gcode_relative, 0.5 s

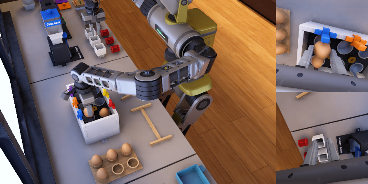R 308 -361 220, 0 0 -100, 100 0 0, 22. L 497 89 159, 0 0 -100, 0 -100 0, 41. Base. Camera 629 900 1070, -29 -64 -71, -91 41 0

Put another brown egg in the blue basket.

T2 G91 G1 X0.6 Y0.1 Z-10.3 A0.0 B0.0 C0.0 S38.5
